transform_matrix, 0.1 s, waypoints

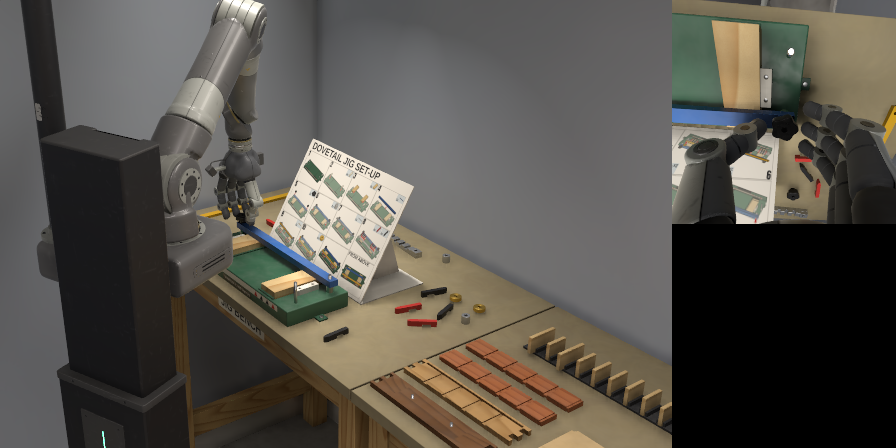R 581 214 103, 0 0 -100, 37 93 0, 46, tips 0 -36 176, 30 33 178, 0 34 179, -30 33 178. Base. Camera -1190 -1150 1053, 78 48 -40, 52 -85 0
matrix: -0.930 0.367 0.004 0.581 0.367 0.930 0.001 0.214 -0.003 0.002 -1.000 0.103; gripper: 0.046; thumb: 0.000 -0.036 0.176; index: 0.030 0.033 0.178; middle: 0.000 0.034 0.179; ring: -0.030 0.033 0.178
base: 0.000 0.000 0.000

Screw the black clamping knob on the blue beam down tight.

matrix: -0.961 -0.276 -0.003 0.581 -0.276 0.961 -0.003 0.214 0.004 -0.002 -1.000 0.103
